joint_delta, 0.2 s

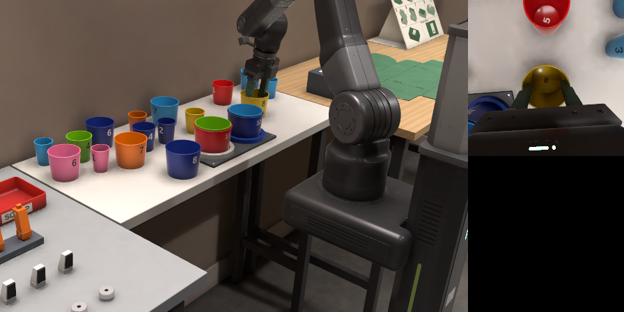R joints 20 40 90 5 41 -24, 521 -228 860, 16 0 -99, 1 -100 0, 56. Torso joints 414. Base. Camera -489 1200 1478, 54 -72 -42, -78 -62 6

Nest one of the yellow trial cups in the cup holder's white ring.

R500486499499515502504 B500500500
